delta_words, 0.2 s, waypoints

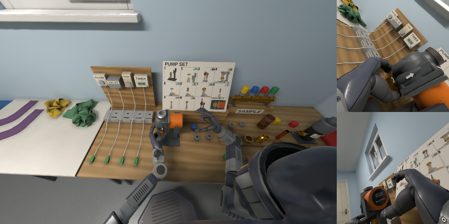R 158 493 363, -100 0 2, 2 -71 71, 89, tips 15 -5 124, 24 99 125, 6 98 126, -10 40 66, -21 39 59. L -35 556 366, 51 0 86, 86 -1 -51, 50, tips 15 -14 124, 24 -79 126, 5 -78 126, -10 -41 57, -22 -41 52. Base. Head -14 49. Camera 694, 0 75 66, 100 0 0

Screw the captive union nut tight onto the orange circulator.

R right 1 near 1 close 1t500500500i500500500m500500500r500500500l500500500 L right 1 near 1 ccw 13 tipleft 1 close 15t502474494i499514498m501513497r500499499l500500500 B500500500
